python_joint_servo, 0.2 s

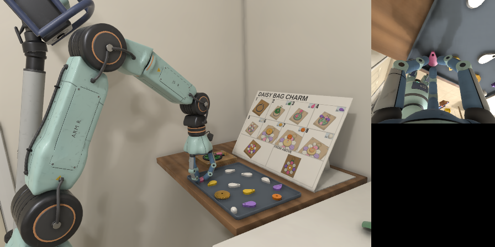R joints -15 6 106 -5 54 108, 428 104 23, 1 -1 -100, -1 -100 1, 20, tips 0 -18 146, 16 9 147, -16 9 147. Torso joints 64. Base. Camera 27 -596 390, 45 87 -22, 88 -47 -7
arm.servo_j([-0.260, 0.109, 1.858, -0.085, 0.945, 1.879])
arm.gripper.move(0.020)
arm.move_thumb(0.000, -0.018, 0.146)
arm.move_index(0.016, 0.009, 0.147)
arm.move_middle(-0.016, 0.009, 0.147)
torso.move(0.064)
base.move(0.000, 0.000, 0.000)

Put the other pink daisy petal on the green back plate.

arm.servo_j([-0.260, 0.108, 1.858, -0.084, 0.946, 1.879])
arm.gripper.move(0.011)
arm.move_thumb(0.000, -0.013, 0.146)
arm.move_index(0.012, 0.007, 0.147)
arm.move_middle(-0.011, 0.006, 0.147)
